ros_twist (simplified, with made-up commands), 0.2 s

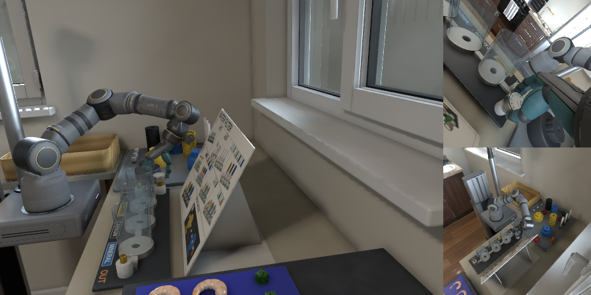R 410 -29 69, 0 -1 -100, -99 -13 0, 34, tips 8 15 104, 18 61 105, 4 63 105. Base. Camera 484 -1009 449, 12 95 -29, 99 -14 -5

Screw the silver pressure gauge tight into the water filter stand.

twist: {linear: {x: 0.000, y: 0.000, z: 0.000}, angular: {x: -0.01, y: 0.02, z: -1.07}}
gripper: {position: 0.019}
thumb: {thumb_x: 0.007, thumb_y: -0.004, thumb_z: 0.001}
index: {index_x: 0.000, index_y: 0.000, index_z: 0.000}
middle: {middle_x: 0.000, middle_y: 0.000, middle_z: 0.000}
cmd_vel: {linear: {x: 0.000, y: 0.000}, angular: {z: 0.00}}
